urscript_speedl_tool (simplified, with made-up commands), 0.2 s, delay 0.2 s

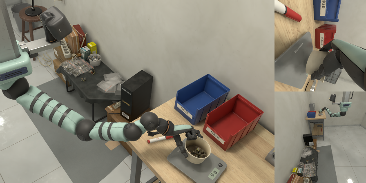R 294 1016 703, 59 57 -56, 69 0 72, 84, tips 15 -1 125, 25 95 127, 5 99 127, -12 43 56, -28 40 51. Base. Camera 1649, 4 70 71, 100 -6 0

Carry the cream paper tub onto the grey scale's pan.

speedl(in_tool([0.047, -0.001, 0.032, 0.00, 0.00, 0.00]), a=5)
rq_move(72)
set_thumb([0.000, 0.000, 0.000])
set_index([0.000, 0.000, 0.000])
set_middle([0.000, 0.000, 0.000])
set_ring([0.000, 0.000, 0.000])
set_little([0.000, 0.000, 0.000])
set_base([0.000, 0.000, 0.00])
